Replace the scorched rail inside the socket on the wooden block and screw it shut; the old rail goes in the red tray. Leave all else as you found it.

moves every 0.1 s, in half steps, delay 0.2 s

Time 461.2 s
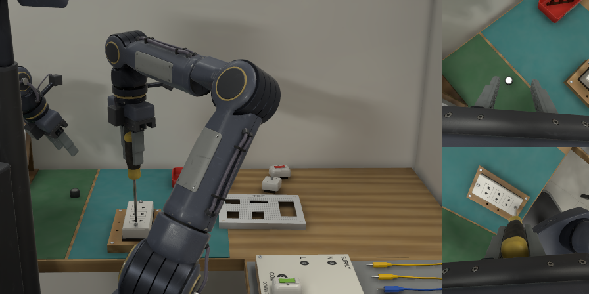C520 R453630580500600500560500420029e509577525 L406646639539584538570500429050e339578555

R501500498502612500500
R501500498500614500500e487490491
R501500498500614500500
R501500498500612498500
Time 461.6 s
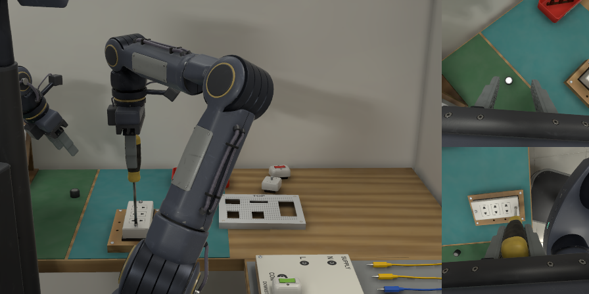C520 R453631580500600501490501401029e505574521 L406646639539584538570500429050e339578555

R501500498500612500500
R501500498500612500500
R501500498500614500500
R501500498500614500500
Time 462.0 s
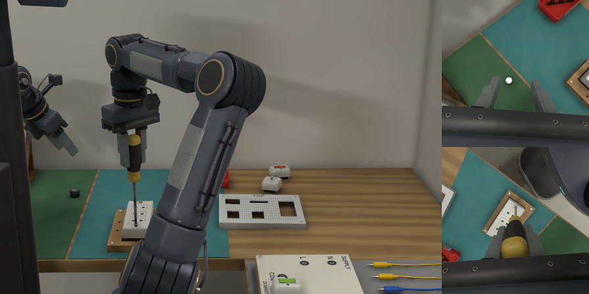C520 R453631580500600500418500442029e502572519 L406646639539584538570500429050e339578555

R501500498500610500500
R500502498500612498500
R500502498500612498500
R501502498502614500500
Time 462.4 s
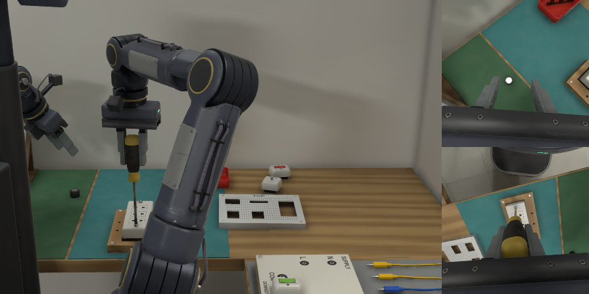C520 R453632580500600500403500524029e499570516 L406646639539584538570500429050e339578555

R501502496502614500500
R501502498500614500500
R501502498500614500500e495498497
R501502498500612500500
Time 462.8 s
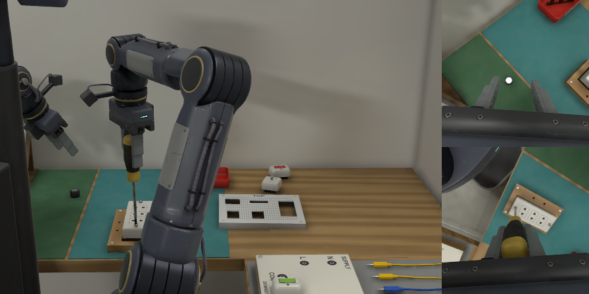C520 R453632580500600500454500589029e496569515 L406646639539584538570500429050e339578555

R501502498500602500500
R501502498500564500500
hold
hold
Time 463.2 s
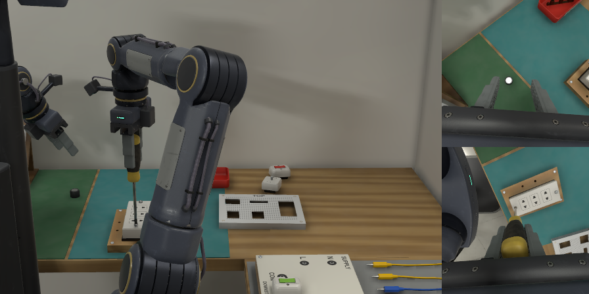C520 R453632580499600500534501594029e494568513 L406646639539584538570500429050e339578555

R500502498500500498500
hold
hold
R501492498
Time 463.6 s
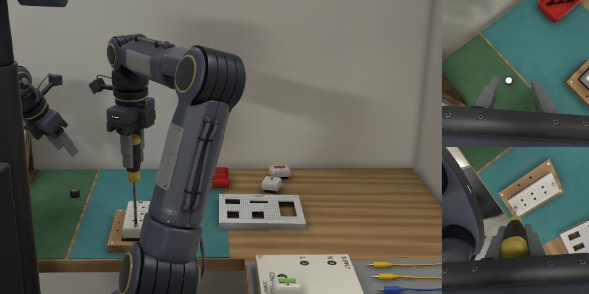C520 R453632580500600500544501590029e494568513 L406646639539584538570500429050e339578555

R501484496500490500500
R501488496500450500500
R501496498500406500500
R502500500500386500500
